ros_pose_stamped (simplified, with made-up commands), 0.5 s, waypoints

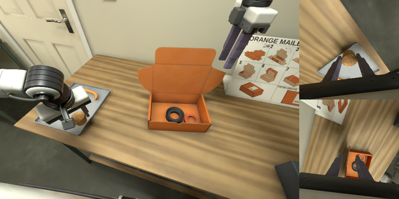R 585 -203 1054, 0 0 -100, -100 -10 0, 44. L 371 333 876, 22 26 -94, -77 64 0, 52. Base. Head 9 49. Camera 146 12 1297, 65 10 -75, 15 -99 0
right_pose: {position: {x: 0.5846, y: -0.2025, z: 1.0536}, orientation: {x: -0.741, y: 0.672, z: -0.002, w: 0.001}}
right_gripper: {position: 0.0441}
left_pose: {position: {x: 0.3712, y: 0.3327, z: 0.8760}, orientation: {x: -0.417, y: 0.892, z: 0.072, w: 0.157}}
left_gripper: {position: 0.0522}
base: {forward: 0.0000, left: 0.0000, turn_left: 0.000}
head: {pan: 0.149, tilt: 0.850}

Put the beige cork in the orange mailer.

right_pose: {position: {x: 0.5856, y: -0.2032, z: 1.0524}, orientation: {x: -0.741, y: 0.672, z: -0.001, w: 0.001}}
left_pose: {position: {x: 0.4208, y: 0.1498, z: 0.9200}, orientation: {x: -0.627, y: 0.759, z: 0.111, w: 0.134}}
left_gripper: {position: 0.0471}
base: {forward: -0.0001, left: 0.0000, turn_left: 0.000}
head: {pan: 0.148, tilt: 0.850}
